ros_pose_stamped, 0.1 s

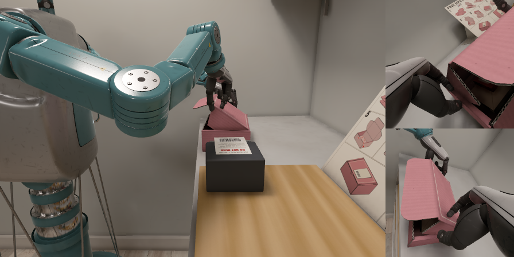R 539 -70 970, -11 14 -98, 83 56 -1, 18, tips 14 26 123, 16 74 125, 7 44 71. L 642 128 902, 8 -33 -94, -75 60 -28, 12, tips 15 -29 124, 15 -68 125, 7 -44 69. Base. Camera 345 -780 1118, 16 95 -28, 98 -17 -4
right_pose: {position: {x: 0.5388, y: -0.0697, z: 0.9702}, orientation: {x: -0.468, y: -0.879, z: -0.035, w: 0.082}}
right_gripper: {position: 0.0176}
right_thumb: {thumb_x: 0.0143, thumb_y: 0.0264, thumb_z: 0.1226}
right_index: {index_x: 0.0155, index_y: 0.0742, index_z: 0.1245}
right_middle: {middle_x: 0.0066, middle_y: 0.0438, middle_z: 0.0709}
left_pose: {position: {x: 0.6420, y: 0.1284, z: 0.9019}, orientation: {x: 0.411, y: -0.895, z: 0.169, w: 0.032}}
left_gripper: {position: 0.0117}
left_thumb: {thumb_x: 0.0147, thumb_y: -0.0292, thumb_z: 0.1243}
left_index: {index_x: 0.0152, index_y: -0.0679, index_z: 0.1253}
left_middle: {middle_x: 0.0067, middle_y: -0.0439, middle_z: 0.0686}
base: {forward: 0.0000, left: 0.0000, turn_left: 0.000}

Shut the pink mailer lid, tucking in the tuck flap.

right_pose: {position: {x: 0.5373, y: -0.0662, z: 0.9745}, orientation: {x: -0.480, y: -0.868, z: 0.037, w: 0.123}}
right_gripper: {position: 0.0282}
right_thumb: {thumb_x: 0.0148, thumb_y: 0.0182, thumb_z: 0.1242}
right_index: {index_x: 0.0163, index_y: 0.0791, index_z: 0.1253}
right_middle: {middle_x: 0.0066, middle_y: 0.0438, middle_z: 0.0729}
left_pose: {position: {x: 0.6394, y: 0.1277, z: 0.8855}, orientation: {x: 0.413, y: -0.897, z: 0.153, w: 0.043}}
left_gripper: {position: 0.0111}
left_thumb: {thumb_x: 0.0147, thumb_y: -0.0282, thumb_z: 0.1243}
left_index: {index_x: 0.0155, index_y: -0.0649, index_z: 0.1252}
left_middle: {middle_x: 0.0067, middle_y: -0.0439, middle_z: 0.0706}
base: {forward: -0.0001, left: -0.0001, turn_left: 0.000}
